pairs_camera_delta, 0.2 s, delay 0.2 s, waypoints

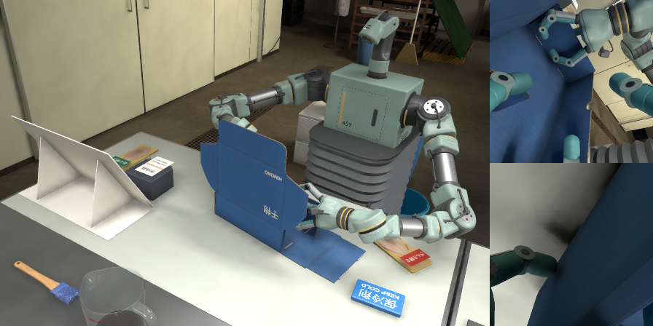R -41 125 1369, -14 91 40, 73 36 -58, 32, tips 0 -23 133, 13 12 136, -28 16 132. L 149 117 1216, -71 -17 68, -12 -93 -36, 82, tips 0 48 147, 42 -25 146, -43 -25 147. Base. Camera 803, 4 -87 -49

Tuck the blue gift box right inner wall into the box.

R: position x=-2 y=+1 z=+0 rotation rx=+0.0 ry=+0.0 rz=+0.0 grip=-15 thumb thumb_x=+0 thumb_y=+0 thumb_z=+0 index index_x=-5 index_y=-8 index_z=-3 middle middle_x=+0 middle_y=+0 middle_z=+0 | L: position x=-2 y=+10 z=+5 rotation rx=+0.1 ry=-0.8 rz=-0.1 grip=+12 thumb thumb_x=+0 thumb_y=+0 thumb_z=+0 index index_x=+5 index_y=-11 index_z=+0 middle middle_x=-3 middle_y=-10 middle_z=-1 | base forward=+0 left=+0 turn_left=+0.0
